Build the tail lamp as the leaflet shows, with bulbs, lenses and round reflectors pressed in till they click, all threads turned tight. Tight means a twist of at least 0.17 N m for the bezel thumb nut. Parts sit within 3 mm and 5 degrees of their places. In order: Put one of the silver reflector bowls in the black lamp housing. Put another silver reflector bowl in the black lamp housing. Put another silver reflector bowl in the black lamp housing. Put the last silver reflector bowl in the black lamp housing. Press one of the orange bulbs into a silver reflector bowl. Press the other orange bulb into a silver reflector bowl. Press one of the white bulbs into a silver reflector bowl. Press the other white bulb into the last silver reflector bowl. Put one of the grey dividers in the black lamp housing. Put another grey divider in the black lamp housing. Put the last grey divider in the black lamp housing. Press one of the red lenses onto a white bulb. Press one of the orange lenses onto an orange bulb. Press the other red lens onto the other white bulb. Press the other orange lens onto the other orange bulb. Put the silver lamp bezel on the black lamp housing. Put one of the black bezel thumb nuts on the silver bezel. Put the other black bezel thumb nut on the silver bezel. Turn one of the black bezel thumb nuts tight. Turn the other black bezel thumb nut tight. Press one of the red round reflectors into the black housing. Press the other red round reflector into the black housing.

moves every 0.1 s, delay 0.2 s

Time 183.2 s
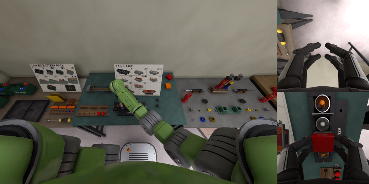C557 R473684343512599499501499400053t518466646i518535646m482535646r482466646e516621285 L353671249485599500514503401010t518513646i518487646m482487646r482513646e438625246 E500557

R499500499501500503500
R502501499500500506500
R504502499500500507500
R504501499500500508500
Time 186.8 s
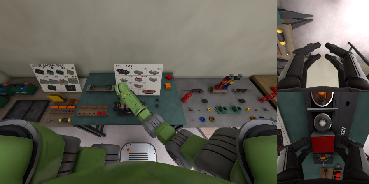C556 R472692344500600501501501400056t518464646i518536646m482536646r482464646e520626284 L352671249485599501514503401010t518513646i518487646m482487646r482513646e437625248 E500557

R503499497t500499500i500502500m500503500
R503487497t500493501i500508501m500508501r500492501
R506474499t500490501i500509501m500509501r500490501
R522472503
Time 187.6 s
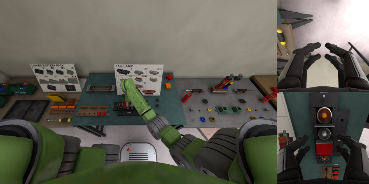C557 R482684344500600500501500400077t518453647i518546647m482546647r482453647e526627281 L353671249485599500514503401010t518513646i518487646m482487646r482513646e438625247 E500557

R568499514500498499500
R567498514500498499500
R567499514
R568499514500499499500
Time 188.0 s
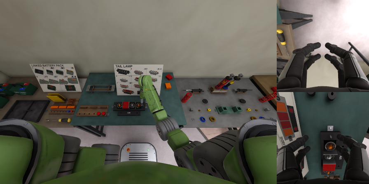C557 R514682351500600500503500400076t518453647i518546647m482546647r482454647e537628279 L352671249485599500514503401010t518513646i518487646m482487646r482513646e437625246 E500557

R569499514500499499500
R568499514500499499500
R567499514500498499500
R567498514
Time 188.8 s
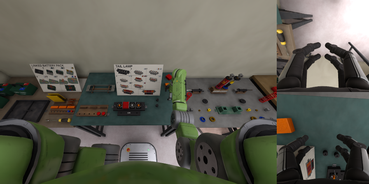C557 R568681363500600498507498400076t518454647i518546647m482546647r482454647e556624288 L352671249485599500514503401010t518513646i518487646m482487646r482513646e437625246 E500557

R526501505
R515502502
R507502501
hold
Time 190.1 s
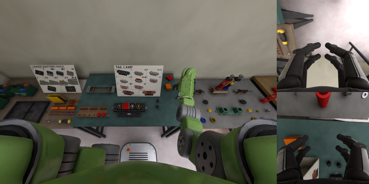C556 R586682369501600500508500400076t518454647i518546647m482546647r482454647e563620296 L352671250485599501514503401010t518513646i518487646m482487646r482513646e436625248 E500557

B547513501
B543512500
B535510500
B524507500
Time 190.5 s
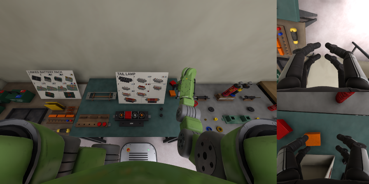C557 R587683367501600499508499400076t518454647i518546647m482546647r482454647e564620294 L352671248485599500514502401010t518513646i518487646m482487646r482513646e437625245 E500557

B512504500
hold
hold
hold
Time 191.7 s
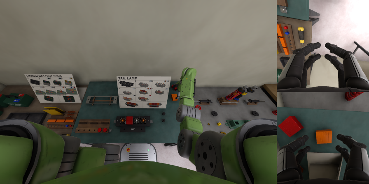C557 R587682367501600499508499400076t518454647i518546647m482546647r482454647e564620294 L352671248485599500514502401010t518513646i518487646m482487646r482513646e437625246 E500557

R496508504
R497505504
hold
R499500499
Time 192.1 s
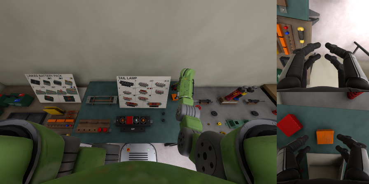C557 R586685369501600499508499400076t518454647i518546647m482546647r482454647e563620295 L352671249485599500514503401010t518513646i518487646m482487646r482513646e437625246 E500557

hold
hold
hold
hold
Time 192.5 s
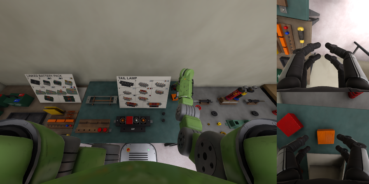C557 R585686369501600499509499400076t518454647i518546647m482546647r482454647e563620296 L352671249485599500514503401010t518513646i518487646m482487646r482513646e437625246 E500557

hold
R501503497
R502506495
R502512493501500501500
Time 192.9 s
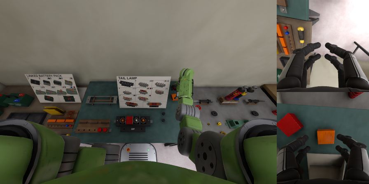C557 R585686369501600499509499400076t518454647i518546647m482546647r482454647e563620296 L352671249485599500514503401010t518513646i518487646m482487646r482513646e437625246 E500557

R502518493
R502518494
R501514497
R501509498
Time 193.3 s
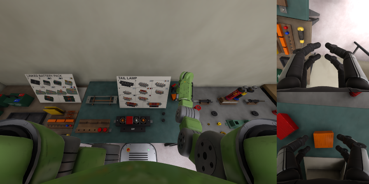C557 R586692367500600500509500400076t518454647i518546647m482546647r482454647e563623294 L352671249485599500514503401010t518513646i518487646m482487646r482513646e437625246 E500557

R500505499
R500501499
hold
hold
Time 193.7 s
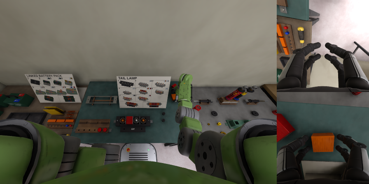C557 R586696367500600500509500400076t518454647i518546647m482546647r482454647e563624293 L352671249485599500514503401010t518513646i518487646m482487646r482513646e437625246 E500557

Rt500505500i500494500m500494500r500505500
Rt500511500i500489500m500489500r500511500
Rt500511500i500488500m500488500r500512500
Ri500494500m500494500r500507500
Rt500507499i500489498m500489498r500511498
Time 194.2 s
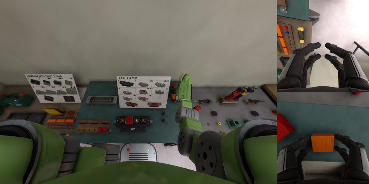C557 R586696367500600500509500400062t518461647i518539647m482539647r482460647e563624293 L352671249485599500514503401010t518513646i518487646m482487646r482513646e437625246 E500557

Rt500518495i500474493m500474493r500526493
Rt500528491i500460485m500460485r500539486
Rt500529491i500459485m500459485r500541485
hold
Rr500539486
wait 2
R500493499
R500485498
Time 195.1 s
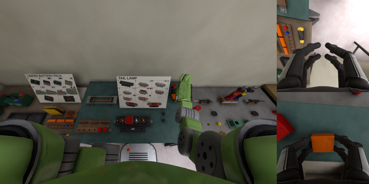C557 R586696367500600500509500400053t518465646i518535646m482535646r482465646e563624293 L352671249485599500514503401010t518513646i518487646m482487646r482513646e437625246 E500557

R498476493500501501500
R496471486500502501500
R491469473500503500500
R486470459500505500500
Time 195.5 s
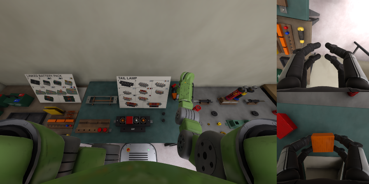C557 R585688365500600500508500400053t518465646i518535646m482535646r482465646e563623291 L352671248485599500514502401010t518513646i518487646m482487646r482513646e437625246 E500557

R479475448500507500500
R473480443500507500500
R466485447499506501500
R458490455499504501500
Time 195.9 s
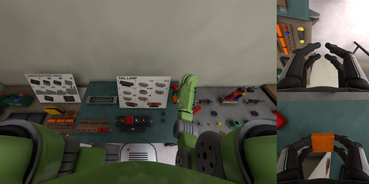C557 R580678350500600502501502400053t518465646i518535646m482535646r482465646e557627276 L352671248485599500514502401010t518513646i518487646m482487646r482513646e437625246 E500557

R449495464499501501500
R442499471500499501500
R438502474500498501500
R436504474499498501500
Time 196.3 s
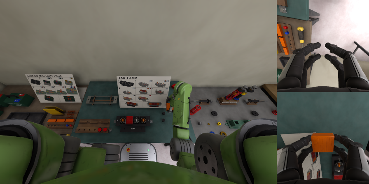C556 R562673331500600503495503400053t518465646i518535646m482535646r482465646e550629256 L352671249485599500514503401010t518513646i518487646m482487646r482513646e437625247 E500557

R437504475498498501500
R439504476498498501500
R446505478498498501500
R454508481
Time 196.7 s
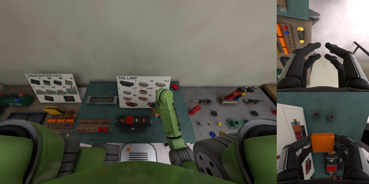C557 R532674318501600502498502400053t518465646i518535646m482535646r482465646e549631245 L352671249485599500514503401010t518513646i518487646m482487646r482513646e437625247 E500557

R465511486
R475514490499500501500
R485513494
R494510497
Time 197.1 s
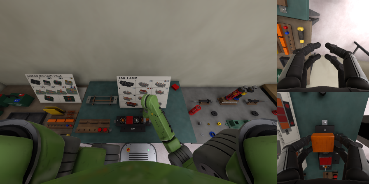C557 R513678311501600501500501400053t518465646i518535646m482535646r482465646e550633245 L352671249485599500514503401010t518513646i518487646m482487646r482513646e437625247 E500557

R499505498
R501502499
hold
hold
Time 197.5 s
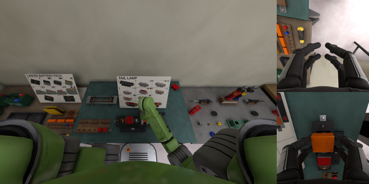C557 R510681310500600500500500400053t518465646i518535646m482535646r482465646e549635246 L352671249485599500514503401010t518513646i518487646m482487646r482513646e437625247 E500557

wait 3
R501501499
R501503499500499501500
R501504499
R502505499
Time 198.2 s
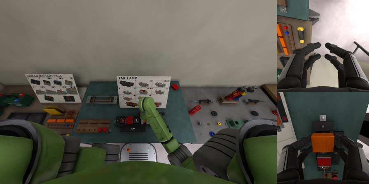C557 R510682310500600500500500400053t518465646i518535646m482535646r482465646e549635245 L352671249485599500514503401010t518513646i518487646m482487646r482513646e437625247 E500557

R502505499
R501505499
R500505500500499500500
R499504499
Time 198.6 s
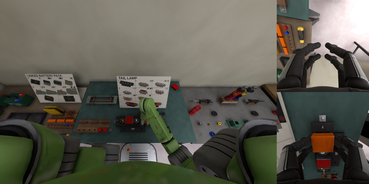C557 R511684310499600500500500400053t518465646i518535646m482535646r482465646e550636245 L352671249485599500514503401010t518513646i518487646m482487646r482513646e437625247 E500557

R499504499
R498504499
R499504499
R500505499
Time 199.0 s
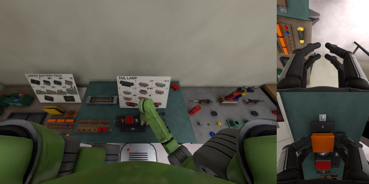C557 R510686310499600500501500400053t518465646i518535646m482535646r482465646e550636245 L352671249485599500514503401010t518513646i518487646m482487646r482513646e437625247 E500557

R501505500
R501505500
R501505500
R500505499
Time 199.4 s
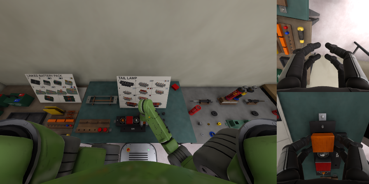C557 R510688310499600500501500400053t518465646i518535646m482535646r482465646e550637245 L352671249485599500514503401010t518513646i518487646m482487646r482513646e437625247 E500557

R501505499
R501505500
R501504500
hold
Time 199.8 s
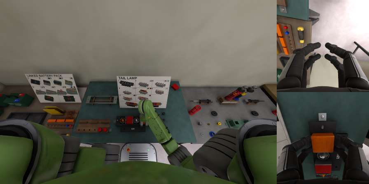C557 R509691310499600500501500400053t518465646i518535646m482535646r482465646e550638245 L352671249485599500514503401010t518513646i518487646m482487646r482513646e437625247 E500557

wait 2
R501504499
R501506498
R502509498
R502512497499500500500
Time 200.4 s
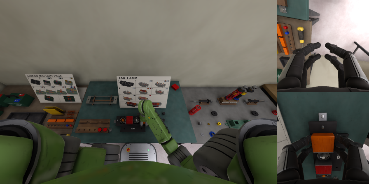C556 R509691310499600500501500400053t518466646i518535646m482535646r482465646e550638245 L352671249485599500514503401010t518513646i518487646m482487646r482513646e437625247 E500557

R503514497
R503515496
R503515496
hold
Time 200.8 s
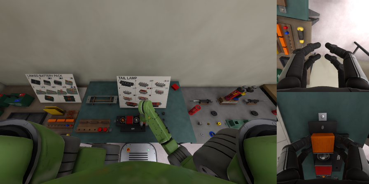C556 R509692311499600501501501400053t518465646i518534645m482534645r482465646e550638245 L352671249485599501514503401010t518513646i518487646m482487646r482513646e437625248 E500557

R503516496
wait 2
R503515496t500514497i500479495m500479495r500521495
Rt500501500i500500501m500500501r500501500
R503514497t500499500i500501500m500501500r500500501
R503511497i500502500m500502500r500500501
R502502497t500499500i500502500m500502500r500500501
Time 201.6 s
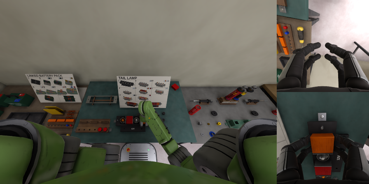C556 R510693310499600501501501400056t518463646i518535645m482535646r482462646e550638245 L352671249485599501514503401010t518513646i518487646m482487646r482513646e437625247 E500557

R502498497i500502500m500502500r500498500
R502487497t500492500i500509501m500509501r500492500
R504475499t500491500r500491500
R518472504500497500500t501492500i500507501
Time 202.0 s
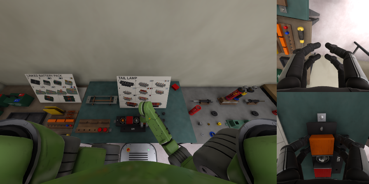C557 R510693309499600500501500400060t518461646i518537645m482537645r482461646e551638243 L352671249485599500514503401010t518513646i518487646m482487646r482513646e437625247 E500557

R536476509500494500500t501498500m500503500r500497500
R550486512499493500500r500501500
R559495514499492499500r500501500
R562499515500491499500
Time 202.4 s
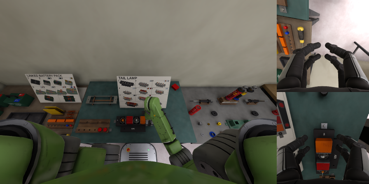C557 R521682312499600500507500400077t519452646i518545647m482545646r482453646e551635243 L352671249485599500514503401010t518513646i518487646m482487646r482513646e437625247 E500557

R563500516500490499500
R563500517500490499500
R563500519500491499500
R561500523500491499500
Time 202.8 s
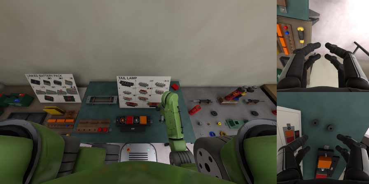C557 R547681318499600499520499402077t519453646i518546647m482546646r482453646e549633243 L352671249485599500514503401010t518513646i518487646m482487646r482513646e437625247 E500557

R559500528500491498500
R555499535501491498500
R550500541501490499500
R542500547500490499500
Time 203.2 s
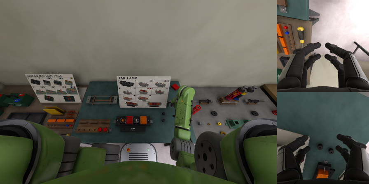C557 R569681327499600498532498405077t519453646i518546647m482546646r482453646e551631255 L352671249485599501514503401010t518513646i518487646m482487646r482513646e437625247 E500557

R535499553501491499500
R527499558501491499500
R520499559501491499500
R515499554501492499500
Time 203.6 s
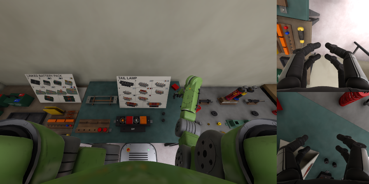C557 R587681347499600498545498411077t519453646i518546647m482546646r482453646e560626277 L352671249485599500514503401010t518513646i518487646m482487646r482513646e437625247 E500557

R512500545502493499500
R509500534502495499500
R506501524502497499500
R503502515
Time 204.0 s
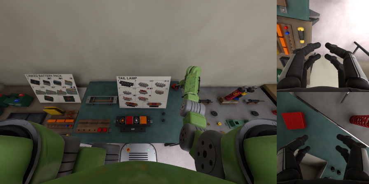C557 R595682369500600497555497417077t519453646i518546647m482546646r482453646e568615299 L352671248485599500514502401010t518513646i518487646m482487646r482513646e437625246 E500557

R501502506501499500500
R500501502
R500500500
hold
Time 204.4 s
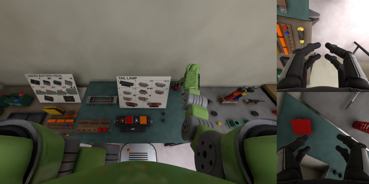C557 R597683377500600498558498418077t519453646i518546647m482546646r482453646e570610306 L352671248485599500514503401010t518513646i518487646m482487646r482513646e437625246 E500557

hold
B501500500
B508500500
B520501501
B532501501
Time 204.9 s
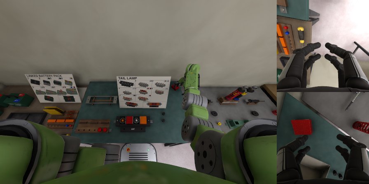C557 R597683377501600498558498418077t519453646i518546647m482546646r482453646e570610307 L352671249485599500514503401010t518513646i518487646m482487646r482513646e437625246 E500557

B538502501
B537502501
B530501501
B516500501
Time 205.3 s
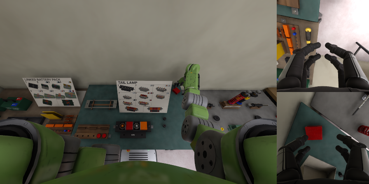C556 R597683378501600498558498418077t519453646i518546647m482546646r482453646e571610305 L352671249485599501514503401010t518513646i518487646m482487646r482513646e437625245 E500557

hold
hold
hold
hold
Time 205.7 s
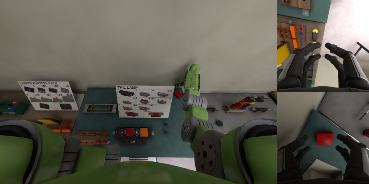C557 R597683375501600498558498418077t519453646i518546647m482546646r482453646e570611303 L352671246485599500514502401010t518513646i518487646m482487646r482513646e437624243 E500557

hold
hold
hold
hold
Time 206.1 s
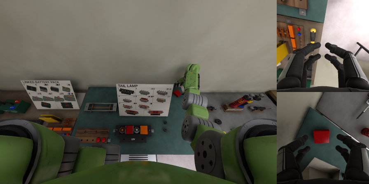C556 R597683378501600498558498418077t519453646i518546647m482546646r482453646e571610308 L352671249485599501514503401010t518513646i518487646m482487646r482513646e437625247 E500557

hold
R500498496
R501504497 L500500499
R501509498
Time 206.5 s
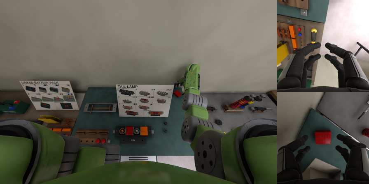C557 R597683377501600498558498418077t519453646i518546647m482546646r482453646e570610306 L352671248485599500514503401010t518513646i518487646m482487646r482513646e437625246 E500557

R502508498
R503506497
hold
hold
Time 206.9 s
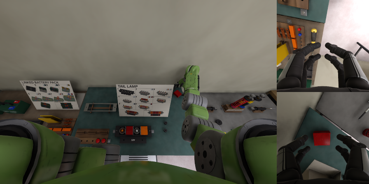C557 R597686376501600498558498418077t519453646i518546647m482546646r482453646e571611306 L352671249485599500514502401010t518513646i518487646m482487646r482513646e437625246 E500557

hold
hold
hold
hold
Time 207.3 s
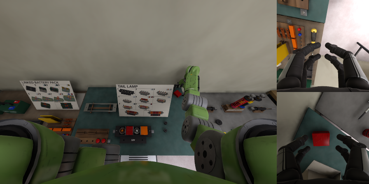C557 R598686376501600498558498418077t519453646i518546647m482546646r482453646e571611306 L352671249485599500514503401010t518513646i518487646m482487646r482513646e437625246 E500557

hold
hold
hold
R498505499
R496512500501500500500
